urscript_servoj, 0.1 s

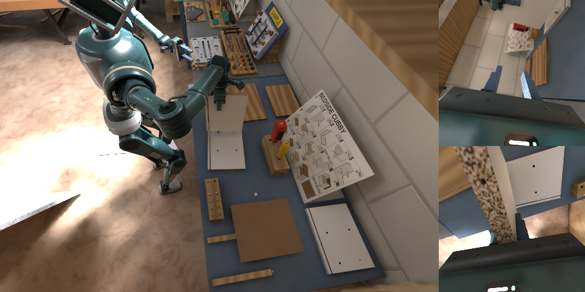R joints -39 113 45 120 -72 84 -112, 370 -309 1046, 0 0 -100, -38 -92 0, 16. L joints 64 77 -98 131 -124 -20 96, 383 109 1031, 47 -88 0, 1 0 -100, 42. Torso joints 407. Base. Camera 115 -883 1712, 22 49 -85, 92 -40 1
servoj([-0.6794, 1.9762, 0.7873, 2.0996, -1.2620, 1.4701, -1.9603]) # right
rq_move(218) # right
servoj([1.1256, 1.3383, -1.7089, 2.2943, -2.1573, -0.3525, 1.6668]) # left
rq_move(158) # left
set_torso([0.407])
set_base([0.000, 0.000, 0.0000])

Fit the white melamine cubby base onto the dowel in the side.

servoj([-0.6869, 1.9732, 0.7778, 2.1112, -1.2784, 1.4540, -1.9522]) # right
rq_move(255) # right
servoj([1.1260, 1.3388, -1.7099, 2.2942, -2.1591, -0.3538, 1.6678]) # left
set_base([0.000, 0.000, -0.0001])
